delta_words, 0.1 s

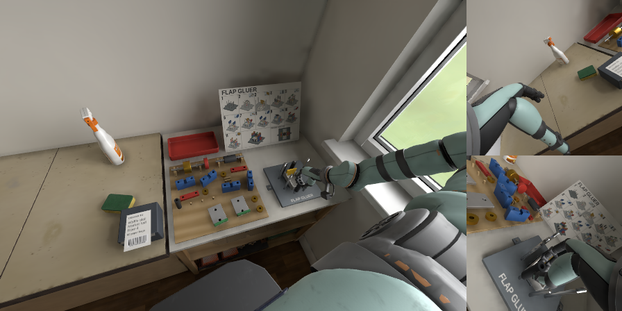R 298 585 364, -3 100 0, -52 -2 85, 10, tips 14 29 104, 18 54 105, 3 48 104. L -486 354 -2, 0 100 0, 46 -1 -89, 81, tips 13 10 103, 18 -89 104, 3 -90 105. Base. Head -27 44. Camera 1385, 4 76 65, 100 -5 0

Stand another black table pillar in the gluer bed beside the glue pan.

R down 19 tipaway 0 close 10t500504499i500496499m500500500 L right 0 B500500500
